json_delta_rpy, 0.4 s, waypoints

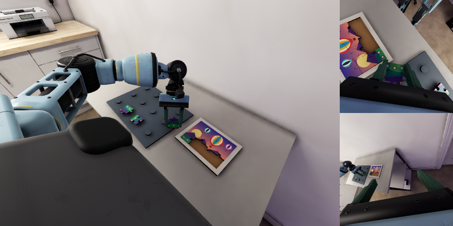R 360 -377 356, 62 46 -64, 31 -89 -34, 110. L 447 307 67, -38 -32 -86, -65 76 0, 46. Base. Head 44 45. Camera 169 57 502, 51 49 -71, 70 -72 0

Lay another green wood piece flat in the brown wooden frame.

{"right": {"position": {"x": -0.2, "y": -0.2, "z": 0.5}, "rotation": {"roll": 0.1, "pitch": 0.0, "yaw": 0.0}}, "left": {"position": {"x": 5.8, "y": -80.3, "z": -12.3}, "rotation": {"roll": -1.6, "pitch": 1.8, "yaw": -34.5}, "grip": 0.32}, "base": {"forward": 0.2, "left": -0.2, "turn_left": 0.0}}
